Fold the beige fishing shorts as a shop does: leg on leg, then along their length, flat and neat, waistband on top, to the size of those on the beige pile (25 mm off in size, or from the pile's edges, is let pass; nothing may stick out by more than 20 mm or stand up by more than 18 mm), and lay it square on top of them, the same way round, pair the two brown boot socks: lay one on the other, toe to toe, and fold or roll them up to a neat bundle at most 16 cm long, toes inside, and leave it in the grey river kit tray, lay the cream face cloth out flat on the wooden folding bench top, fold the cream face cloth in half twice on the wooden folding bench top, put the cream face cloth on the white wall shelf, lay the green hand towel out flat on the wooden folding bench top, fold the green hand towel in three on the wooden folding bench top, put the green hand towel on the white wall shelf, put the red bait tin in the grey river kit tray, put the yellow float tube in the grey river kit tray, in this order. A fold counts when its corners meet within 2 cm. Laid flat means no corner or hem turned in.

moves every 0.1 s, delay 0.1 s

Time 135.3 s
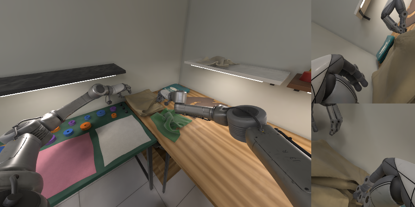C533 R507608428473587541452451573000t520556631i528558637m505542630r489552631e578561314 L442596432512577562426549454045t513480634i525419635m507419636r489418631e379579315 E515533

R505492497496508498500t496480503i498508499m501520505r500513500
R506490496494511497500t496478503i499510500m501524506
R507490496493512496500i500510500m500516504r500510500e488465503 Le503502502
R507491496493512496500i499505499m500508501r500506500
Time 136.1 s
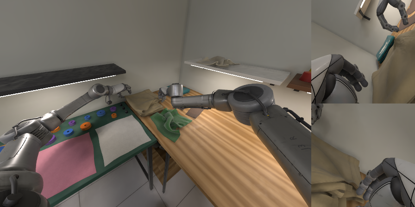C533 R512603426489594533470465589020t516532635i525569635m506568635r489569631e574543316 L442596432512577563426549454045t513480634i525419635m507419636r489418631e379579315 E515533

hold
hold
R498500498503501501500t500499500i500501501m500501500r500501500
R497500499506502502500t499496500i500504501m500505500r500504500
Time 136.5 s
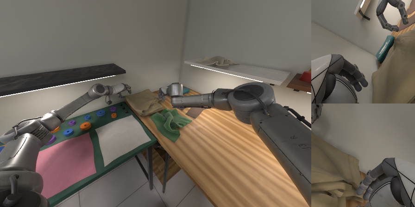C533 R512603426489594533470465589020t515532635i525569635m506568635r489569631e574542315 L442596432512577563426549454045t513480634i525419635m507419636r489418631e379579315 E515533

R496503500509503503500t499493500i500508500m500508500r500508500
R495503500512503503500t498490500i500510500m500510500r500510500
R494503500514504504500t499492500i500508500m500508500r500508500
R494503500514504505500
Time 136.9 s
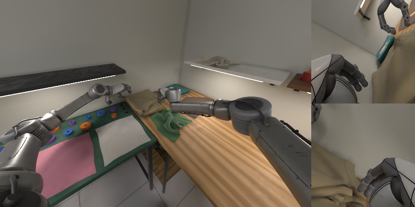C533 R510603427488588546475452584038t514524635i525578636m506578635r489579631e578553315 L442596432512577562426549454045t513480634i525419635m507419636r489418631e379579315 E515533

R496503500512503504500
R498502500509502503500
hold
hold
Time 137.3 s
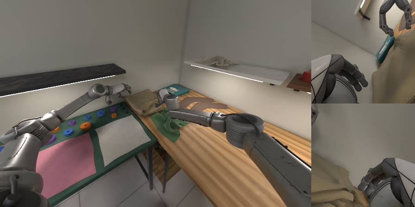C533 R508604428486579559481439577044t514521635i525581636m506581635r489581631e579570313 L442596432512577562426549454045t513480634i525419635m507419636r489418631e379579315 E515533

hold
hold
R500499500
R498499502
R497499503e489501502
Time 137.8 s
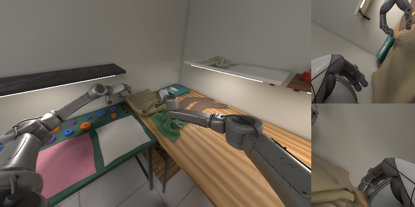C533 R507604429486579559481439577044t514521635i525581636m506581635r489582631e578570313 L442596432512577563426549454045t513480634i525419635m507419636r489418631e379579315 E515533

R496499504e487500502
R495499505e485501502
R494499505e484503501
R496499505e484504502
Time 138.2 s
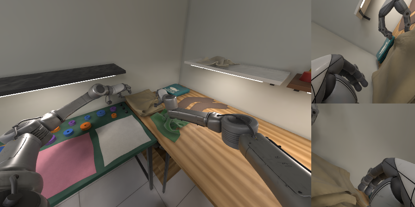C533 R505604431486579559481439577044t514521635i525581636m506581635r489582631e574570314 L442596432512577563426549454045t513480634i525419635m507419636r489418631e379579315 E515533

R496499505e484503501
R496499504
R495499504
R496499503
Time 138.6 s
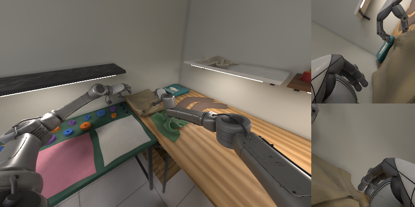C533 R503605434486579559481439577044t514521635i525581636m506581635r489581631e569570314 L442596432512577563426549454045t513480634i525419635m507419636r489418631e379579315 E515533

R498498502
R499498500
hold
hold
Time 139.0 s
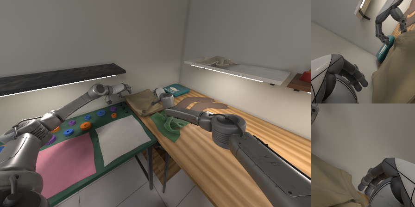C533 R502605435486579559481439577044t514521635i525581636m506581635r489582631e566571315 L442596432512577563426549454045t513480634i525419635m507419636r489418631e379579315 E515533

Rt501504500i500497500m500498500r500498500
R501499497t501508500i500493500m500494500r500495500
R501498496t502511500i500490500m500491500r500491500
R501498496t502511500i500489500m500490500r500490500
R501498496t501505500i500493500m500490500r500489500
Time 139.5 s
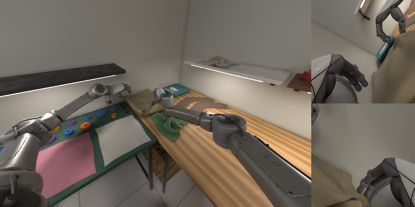C533 R502604435486579559481439577027t515530635i525572636m506574636r489575631e567571315 L442596432512577563426549454045t513480634i525419635m507419636r489418631e379579315 E515533

R500498496t501504500i500494500m500494500r500495500
R500498496t500501499i499497499m500500499r500495500
R501498496t502516495i498490497m500497498r500494500
R501498495t503528489i498484494m500493497r500493500
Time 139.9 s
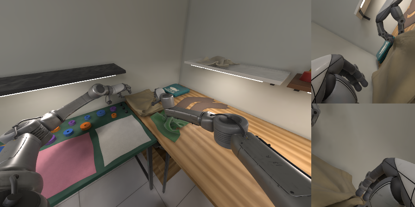C533 R502604434486579559481439577011t517538633i524563635m506567635r489565632e568570315 L442596432512577562426549454045t513480634i525419635m507419636r489418631e379579315 E515533

R501498495t504532486i498482493m500490497
R501498496t502523489i498486494m500494498
R501498496t501516493i498487495r500499500
Rt500509497i498490497m500501501r500498500
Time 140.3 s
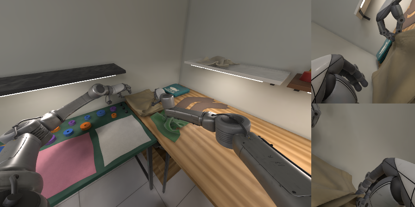C533 R502604433486579559481439577000t518548631i525562635m506558632r489560631e569570315 L442596432512577563426549454045t513480634i525419635m507419636r489418631e379579315 E515533

Rt499504499i498492498m500502502
Rt499501500i498493498m500503502r500498500
Rt499500501i499494499r500498500
Rt499499501i500496499
Rt499498501m500501501
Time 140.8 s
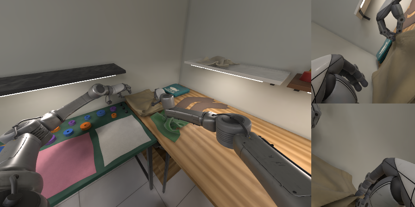C533 R502604432486579559481439577000t518545632i525561635m506561634r489558632e570570314 L442596432512577562426549454045t513480634i525419635m507419636r489418631e379579315 E515533

Rr500499500
hold
Rt500499500i500499500
Rt500503499i499497499m500499500
Rt501517493i498490496m500495498
Rt504531485i496482492m499491496
Rt505538479i496478489m499489495
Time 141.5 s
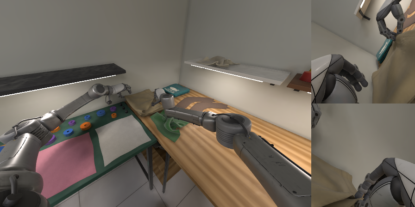C533 R502604432486579559481439577000t517544633i525558635m506560634r489556632e570570314 L442596432512577563426549454045t513480634i525419635m507419636r489418631e379579315 E515533

Rt505537479i497476488
R501499498t505535479i499473487r500499500
Rt504533480i496471486m500496498r500498500
R501498498t504531481
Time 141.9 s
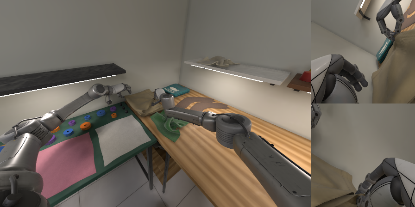C533 R502604432486579559481439577000t519551631i526562636m505552631r489556632e570570314 L442596432512577563426549454045t513480634i525419635m507419636r489418631e379579315 E515533

Rt504531481m500497499r500498500
Rt504531481
Rt504531481
Rt504531481i493470486m500497499
Rt504531481
R501499498t504531481r500499500
R502499497t504531481
R503499496t504531480i492469485m500497498
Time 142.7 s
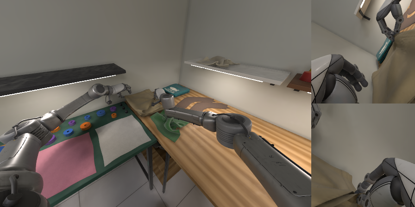C533 R502604432486579559481439577000t519553631i527562637m505550631r489553632e570570314 L442596432512577562426549454045t513480634i525419635m507419636r489418631e379579315 E515533

R503499494499500500500t504531480
R504499493t504531480
R505499493499500499500t504531480
R504500493498500499500t504531480m500498499
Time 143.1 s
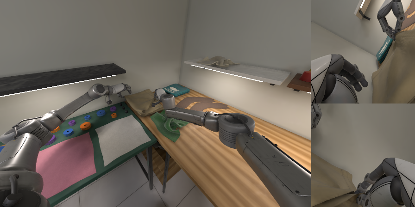C533 R503604430486580559481440577000t519553631i527562637m506549630r489552632e573569314 L442596432512577563426549454045t513480634i525419635m507419636r489418631e379579315 E515533

R504499493t504531480
R504499493498500500500t504531480
R505499493t504531480r500499500
R505499493498500500500t504531480
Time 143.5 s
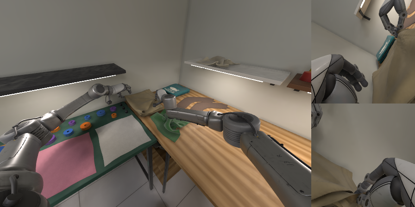C533 R505605428486581557481442579000t519553631i527562637m506549630r489552632e576568314 L442596432512577562426549454045t513480634i525419635m507419636r489418631e379579315 E515533

R505499493t504531480
R504499494499500499500t504531480e502495500
R503499495499500499500t504531480e500494501
R503499496499500500500t504531480
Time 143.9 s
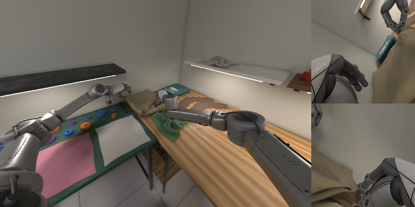C533 R506605426487582555480443580000t519553631i527562637m506549630r489551632e579566314 L442596432512577562426549454045t513480634i525419635m507419636r489418631e379579315 E515533

Rt504531480
R501499498t504531480
Rt504531480
Rt504531480
Rt504531480
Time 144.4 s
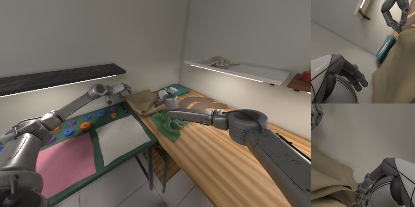C533 R507605425487583554480444581000t519553631i527562637m506549630r489551632e580565314 L442596432512577563426549454045t513480634i525419635m507419636r489418631e379579315 E515533

R502499498499500500500t504531480
R504499496t504531480
R505500495499500499500t504531480
R506501494498500499500t504531480
R506501494497500500500t504531480
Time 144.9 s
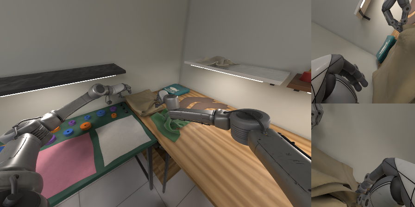C533 R508605424487584553480445581000t519553631i527562637m506549630r489551632e581564314 L442596432512577563426549454045t513480634i525419635m507419636r489418631e379579315 E515533

R507501494t504531480
R506501494498500499500t504531480
R506501494497500499500t504531480
R505500496t504531480
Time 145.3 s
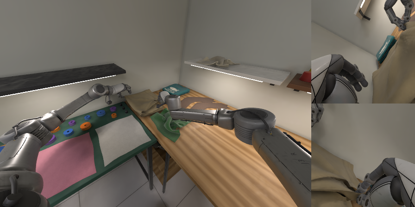C533 R510607422488585550480448583000t519553631i527562637m506549630r489551632e584562313 L442596432512577563426549454045t513480634i525419635m507419636r489418631e379579315 E515533

R504499497t504531480
Rt504531480
R501499498t504531480
Rt504531480
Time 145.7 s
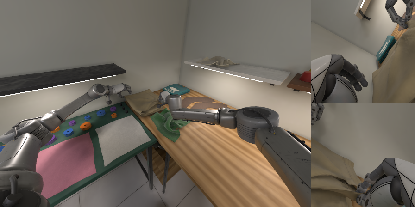C533 R512607421488586549480450584000t519553631i527562637m506549630r489551632e585561313 L442596432512577562426549454045t513480634i525419635m507419636r489418631e379579315 E515533

Rt504531480
Rt504531480
R501499498t504531480
R502499497499500500500t504531480
R504499495t504531480
R504500494499500500500t504531480
R505502493498500500500t504531480
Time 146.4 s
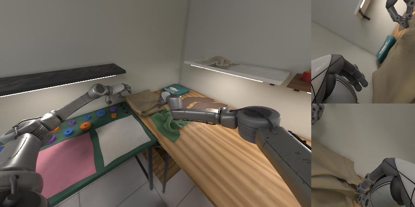C533 R512607420488587548480451584000t519553631i527562637m506549630r489551632e587561313 L442596432512577563426549454045t513480634i525419635m507419636r489418631e379579315 E515533

R505501493t504531480
R505500493499500499500t504531480
R504500494499500499500t504531480
R502500496t504531480
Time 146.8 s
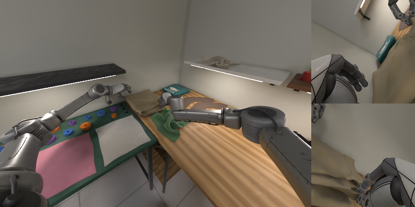C533 R514608417489588546479452586000t519553631i527562637m506549630r489551632e589560312 L442596432512577563426549454045t513480634i525419635m507419636r489418631e379579315 E515533

R501500497t504531480
Rt504531480
Rt504531480
Rt504531480
Rt504531480
Rt504531480
Rt504531480
R501499499t504531480
Rt504531480
R501499499t504531480
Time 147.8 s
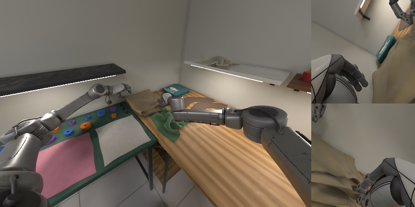C533 R514608417489588546479453586000t519553631i527562637m506549630r489551632e590560312 L442596432512577563426549454045t513480634i525419635m507419636r489418631e379579315 E515533

Rt504531480
Rt504531480
R501499497t504531480
R502499496t504531480
R502499495t504531480e501497499
R502499495t504531480
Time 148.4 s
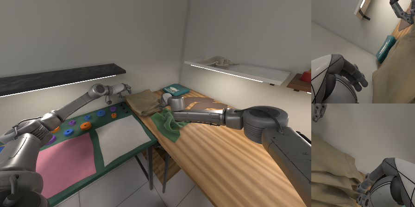C533 R515609416489588546479453586000t519553631i527562637m506549630r489551632e590560311 L442596432512577563426549454045t513480634i525419635m507419636r489418631e379579315 E515533

Rt504531480
Rt504531480
Rt504531480
Rt504531480
Rt504531481i492469485
Rt502522488i494476490m500502501r500504500
Rt499500498i497492495m501511503r500512501
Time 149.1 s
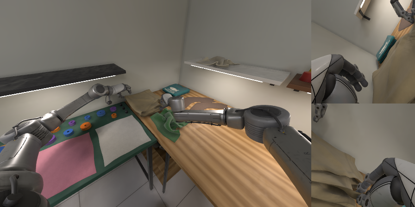C533 R515609415489588546479453586000t519553631i526563637m506549630r489552632e591559311 L442596432512577562426549454045t513480634i525419635m507419636r489418631e379579315 E515533

Rt497482503i498504498m501515504r500515500
Rt496478503i499506498r500512500
Rt496478504i499506499m500513503r500508499
Rt498491501i500504500m500507501
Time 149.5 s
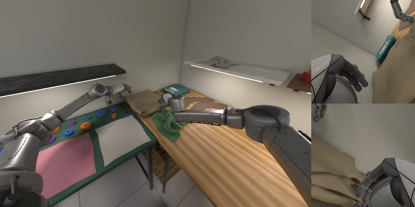C533 R515609415489588546479453586013t516536633i525567635m506564634r489567632e591559311 L442596432512577563426549454045t513480634i525419635m507419636r489418631e379579315 E515533

Rt500499501m500504501
Rt500502500i500499500
Rt500502500
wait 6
R503499498
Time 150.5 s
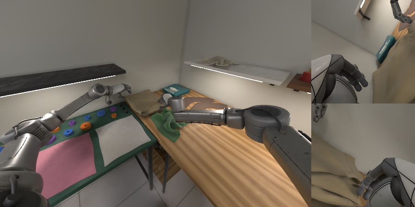C533 R515609415489588546479453586020t516532634i525568635m506569636r489570631e591559311 L442596432512577562426549454045t513480634i525419635m507419636r489418631e379579315 E515533

R505498496
R507497494
R508497493
R508496492
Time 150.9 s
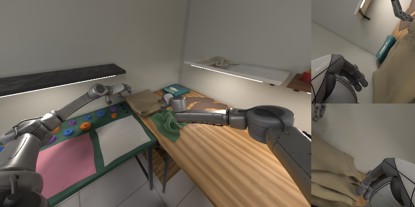C533 R517608414489588546479453586020t516532634i525568635m506569636r489570631e593559311 L442596432512577563426549454045t513480634i525419635m507419636r489418631e379579315 E515533

R508495491
R507492490498501500500
R507489490497502499500
R505484488497502499500
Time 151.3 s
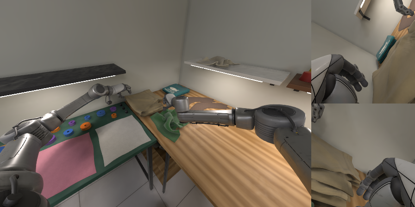C533 R520606410490589545480454587020t516532634i525568635m506569636r489570631e597557309 L442596432512577562426549454045t513480634i525419635m507419636r489418631e379579315 E515533

R504481486496501499500
R504479485495501499500e503470498
R503480484495500499500
R501482481495499499500
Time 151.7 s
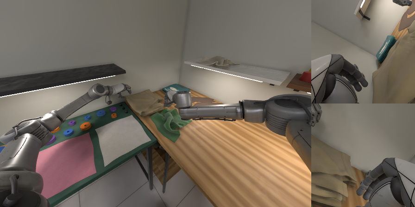C533 R521599405492591540481459589020t516532634i525568635m506569636r489570631e600547308 L442596433512577563426549454045t513480634i525419635m507419636r489418631e379579315 E515533

R499484478495498499500
R498487480496498499500
R498490485
R498495491
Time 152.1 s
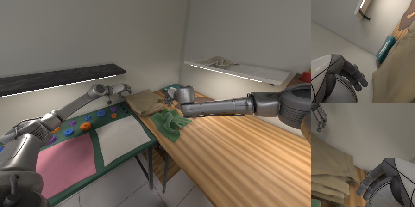C533 R521593397492594534478465591020t516532634i525568635m506569636r489570631e603538306 L442596433512577563426549454045t513480634i525419635m507419636r489418631e379579315 E515533

R499498496499500500500
R501499499
hold
hold
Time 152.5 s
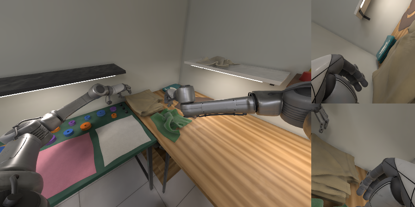C533 R520593395492594533478466591020t516532634i525568635m506569636r489570631e603536305 L442596433512577562426549454045t513480634i525419635m507419636r489418631e379579315 E515533

B500501493
B501502482
R501499499 B502504469
B503506457
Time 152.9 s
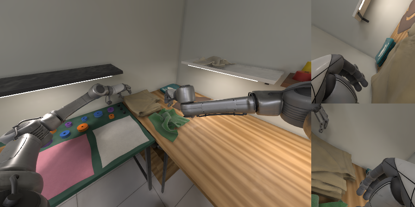C533 R521592395492594533478466591020t516532634i525568635m506569636r489570631e602536306 L442596433512577563426549454045t513480634i525419635m507419636r489418631e378579314 E515533

B503507445
B504508437
B505509430
B505509425
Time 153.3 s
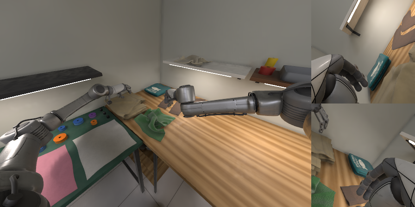C533 R521592395492594533478466591020t516532634i525568635m506569636r489570631e601536308 L442596433512577563426549454045t513480634i525419635m507419636r489418631e377579312 E515533

B505509423
B505509423
B505509425
B504509431
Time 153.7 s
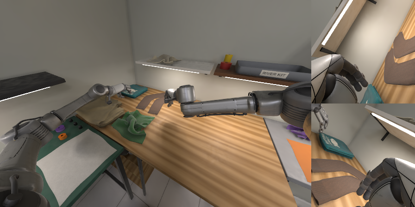C533 R521593395492594533478466591020t516532634i525568635m506569636r489570631e601536308 L442596433512577562426549454045t513480634i525419635m507419636r489418631e376579311 E515533

B504508438
B503507447
B502505458
B502504470
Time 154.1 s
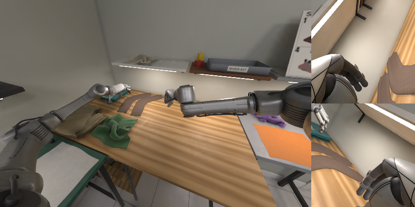C533 R520593395492594533478466591020t516532634i525568635m506569636r489570631e602536307 L441596432512577562426549454045t513480634i525419635m507419636r489418631e377579313 E515533

B501502484
hold
hold
hold
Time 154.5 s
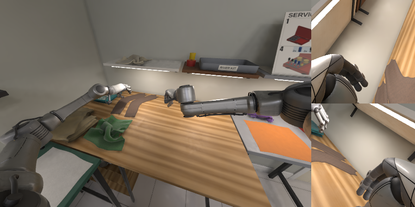C533 R520593395492594533478466591020t516532634i525568635m506569636r489570631e603536305 L441596432512577562426549454045t514480634i525419635m507419636r489418631e379579315 E515533

hold
hold
R509498492 L504497495500501500500t500498500m500501500r500502500
R518496483 L507496489501502499500t501490498i500505499m500503499
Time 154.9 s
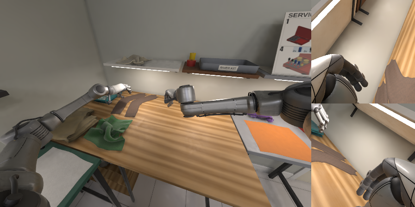C533 R521593395492594533478466591020t516532634i525568635m506569636r489570631e603536305 L442596432512577562426549454045t514480634i525419635m507419636r489418631e379579315 E515533

R529494473499501500500 L511494484501503499500t500498500i500501500m500502500
R536494467e533490476 L514493481501503498500t500494499i500503500m500502500r500501500
R539494465498501500500 L515492479502503498500t499503500i500500501
R540495464 L514493479502504498500t500502500
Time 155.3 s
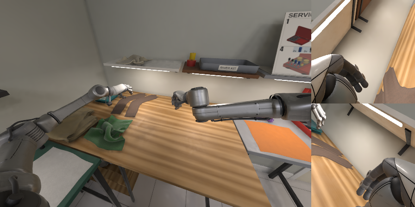C533 R533590384492594533479466592020t516532634i525568635m506569636r489570631e614534298 L446594426516576563425551458036t515474634i525422635m507421635r489420631e376579313 E515533

R540495464498500499500 L514493480501504498500
R540495464498500499500e533489463 L515494480501504498500
R539494464497501500500e529487462 L515493479501504498500
R539494464e528489459 L515493479501505498500
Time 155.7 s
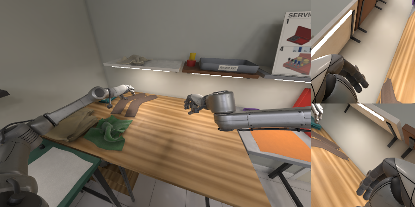C533 R550588369493595531480468592020t516532634i525568635m506569636r489570631e630530283 L453592418522574564424554464039t514477634i525422636m507422635r489421631e373578309 E515533

R540494464498501499500e527490456 L515493480501505498500
R540494464498500499500e524491454 L515493480501504498500
R540494464498500500500e522491451 L515493479501504498500
R540495464498501500500 L515494479501504498500
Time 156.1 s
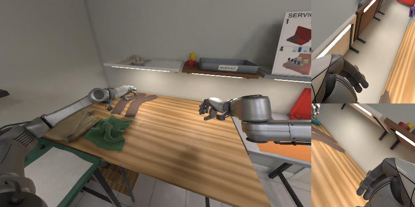C533 R566586354494595529481470593020t516532634i525568635m506569636r489570631e641526264 L459589409528572563424557469039t514477634i525422636m507422635r489421631e371578307 E515533

R540494464498501499500 L515493480502504498500
R540494464497501499500 L515494480502504498500
R540494464 L515494480501504498500
R538495466 L514494480501504498500
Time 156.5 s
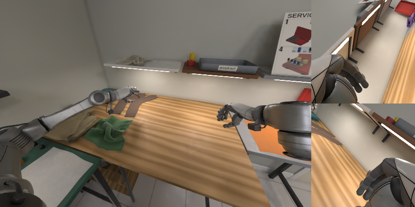C533 R583584340495596527482472594020t516532634i525568635m506569636r489570631e649524241 L465587401533570563424559475039t514477634i525422636m507422635r489421631e369578305 E515533

R532496471498500500500 L512494483501504498500
R523497479 L508496488
R512498489 L504498494
hold
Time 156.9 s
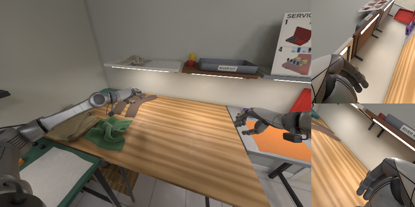C533 R595583329495596526482473595020t516532634i525568635m506569636r489570631e650523221 L470585396537568563424561479039t514477634i525422636m507422635r489421631e368578304 E515533

hold
hold
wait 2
L501498499
L502494499501501498500
